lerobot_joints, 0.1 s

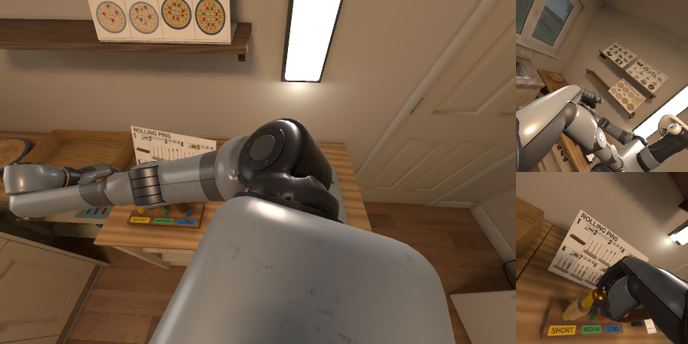R joints 58 9 -34 33 8 -101 121, 683 -238 268, 0 0 -100, -14 -99 0, 20, tips 17 29 123, 25 68 125, 6 63 124, -14 42 56. L joints 16 60 68 114 -38 102 -105, 169 295 835, -27 -93 -24, -96 28 -1, 96, tips 17 13 122, 29 -106 123, 6 -107 125, -18 -107 121. Torso joints 870. Base. Head -71 54. Camera 74 -69 835, 19 -56 -81, -95 -32 0
{"right_j1.pos": 58.4, "right_j2.pos": 8.7, "right_j3.pos": -33.5, "right_j4.pos": 32.9, "right_j5.pos": 8.1, "right_j6.pos": -101.3, "right_j7.pos": 121.1, "right_grip.pos": 21, "right_thumb_x.pos": 16.7, "right_thumb_y.pos": 28.8, "right_thumb_z.pos": 123.2, "right_index_x.pos": 25.4, "right_index_y.pos": 67.6, "right_index_z.pos": 125.1, "right_middle_x.pos": 5.6, "right_middle_y.pos": 63.2, "right_middle_z.pos": 123.7, "right_ring_x.pos": -13.5, "right_ring_y.pos": 42.5, "right_ring_z.pos": 56.4, "left_j1.pos": 16.5, "left_j2.pos": 59.8, "left_j3.pos": 67.9, "left_j4.pos": 114.0, "left_j5.pos": -38.4, "left_j6.pos": 102.1, "left_j7.pos": -104.6, "left_grip.pos": 100, "left_thumb_x.pos": 16.9, "left_thumb_y.pos": 12.7, "left_thumb_z.pos": 121.9, "left_index_x.pos": 29.1, "left_index_y.pos": -106.0, "left_index_z.pos": 123.5, "left_middle_x.pos": 5.6, "left_middle_y.pos": -106.9, "left_middle_z.pos": 124.6, "left_ring_x.pos": -18.0, "left_ring_y.pos": -107.0, "left_ring_z.pos": 121.0, "t1.pos": 869.8, "forward.pos": 0.0, "left.pos": 0.0, "turn_left.pos": 0.0, "pan.pos": -71.4, "tilt.pos": 54.0}

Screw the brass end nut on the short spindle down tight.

{"right_j1.pos": 57.4, "right_j2.pos": 9.2, "right_j3.pos": -33.6, "right_j4.pos": 34.8, "right_j5.pos": 7.5, "right_j6.pos": -101.3, "right_j7.pos": 120.0, "right_grip.pos": 23, "right_thumb_x.pos": 16.8, "right_thumb_y.pos": 28.6, "right_thumb_z.pos": 123.0, "right_index_x.pos": 25.4, "right_index_y.pos": 69.0, "right_index_z.pos": 125.1, "right_middle_x.pos": 5.6, "right_middle_y.pos": 65.7, "right_middle_z.pos": 123.6, "right_ring_x.pos": -13.4, "right_ring_y.pos": 42.4, "right_ring_z.pos": 56.6, "left_j1.pos": 16.5, "left_j2.pos": 59.8, "left_j3.pos": 67.8, "left_j4.pos": 113.9, "left_j5.pos": -38.5, "left_j6.pos": 102.1, "left_j7.pos": -104.6, "left_grip.pos": 100, "left_thumb_x.pos": 16.8, "left_thumb_y.pos": 12.6, "left_thumb_z.pos": 122.0, "left_index_x.pos": 29.1, "left_index_y.pos": -106.0, "left_index_z.pos": 123.5, "left_middle_x.pos": 5.6, "left_middle_y.pos": -106.9, "left_middle_z.pos": 124.6, "left_ring_x.pos": -18.0, "left_ring_y.pos": -107.0, "left_ring_z.pos": 121.0, "t1.pos": 869.8, "forward.pos": 0.0, "left.pos": -0.1, "turn_left.pos": 0.0, "pan.pos": -71.3, "tilt.pos": 53.9}
